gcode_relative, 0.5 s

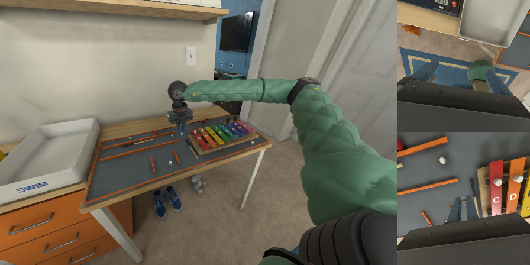R 688 -180 846, 0 0 -100, 0 -100 0, 13. L 590 485 1071, 0 0 -100, 0 -100 0, 110. Base. Head -24 34. Camera 141 -33 1227, 76 -34 -56, -40 -92 0

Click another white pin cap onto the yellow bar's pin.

T1 G91 G1 X9.3 Y-127.5 Z10.0 A0.0 B0.0 C0.0 S0.0
